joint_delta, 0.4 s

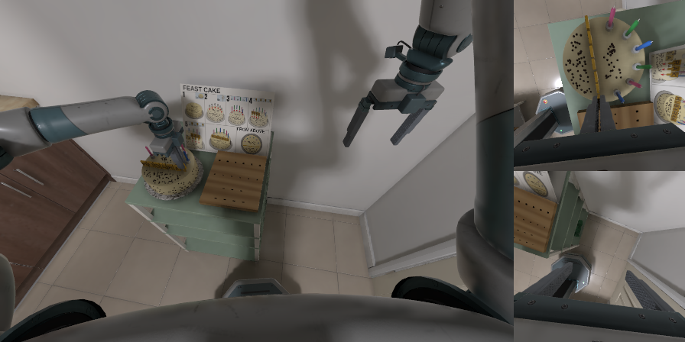R joints 141 -16 144 121 -129 -45 -63, 491 -347 333, -1 0 -100, 0 -100 0, 128. L joints 82 45 -96 102 82 -79 135, 600 263 131, 0 0 -100, 98 -22 0, 5. Torso joints 854. Base. Camera 130 -3 710, 59 -4 -81, -6 -100 0

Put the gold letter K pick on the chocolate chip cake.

L499497484494496518500495 B500500500
